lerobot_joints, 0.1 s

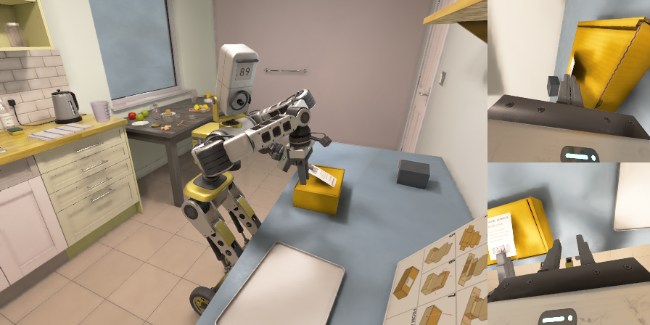R joints 120 50 -93 106 -75 98 -124, 427 -208 1022, 18 0 -98, 1 -100 0, 30. L joints 120 -1 -109 126 48 -102 40, 409 -30 977, 94 1 -34, -34 -1 -94, 0. Torso joints 299. Base. Camera 584 -982 1434, -40 82 -42, 90 43 -2
{"right_j1.pos": 119.6, "right_j2.pos": 50.0, "right_j3.pos": -93.1, "right_j4.pos": 106.5, "right_j5.pos": -74.7, "right_j6.pos": 97.5, "right_j7.pos": -123.6, "right_grip.pos": 27, "left_j1.pos": 119.5, "left_j2.pos": -1.2, "left_j3.pos": -108.5, "left_j4.pos": 125.6, "left_j5.pos": 48.2, "left_j6.pos": -101.6, "left_j7.pos": 39.9, "left_grip.pos": 0, "t1.pos": 299.2, "forward.pos": 0.0, "left.pos": 0.0, "turn_left.pos": 0.0}

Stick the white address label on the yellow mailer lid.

{"right_j1.pos": 119.6, "right_j2.pos": 49.9, "right_j3.pos": -93.1, "right_j4.pos": 106.5, "right_j5.pos": -74.7, "right_j6.pos": 97.5, "right_j7.pos": -123.5, "right_grip.pos": 27, "left_j1.pos": 120.4, "left_j2.pos": -5.5, "left_j3.pos": -113.6, "left_j4.pos": 125.6, "left_j5.pos": 48.7, "left_j6.pos": -100.3, "left_j7.pos": 46.7, "left_grip.pos": 0, "t1.pos": 298.9, "forward.pos": 0.0, "left.pos": -0.1, "turn_left.pos": 0.0}
